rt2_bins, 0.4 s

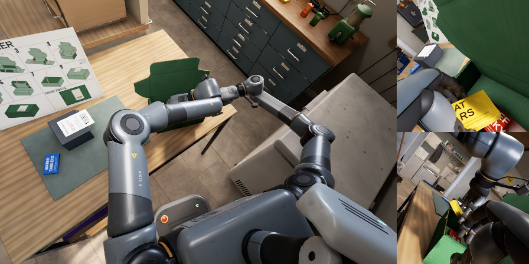R 545 -217 898, 3 54 -84, 5 84 54, 26, tips 17 25 123, 25 68 124, 6 68 125, -14 68 121. L 569 -48 900, 1 -5 -100, -34 -94 4, 48, tips 17 -12 123, 26 -77 124, 6 -77 125, -15 -75 121. Base. Camera 172 162 1645, 32 -32 -89, -35 -91 20

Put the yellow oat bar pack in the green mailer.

0 128 128 128 128 128 128 186 128 128 128 128 128 128 128 128 128 128 128 128 134 125 132 118 97 45 167 128 128 128 128 128 128 128 128 128 128 128 128 128 128 128
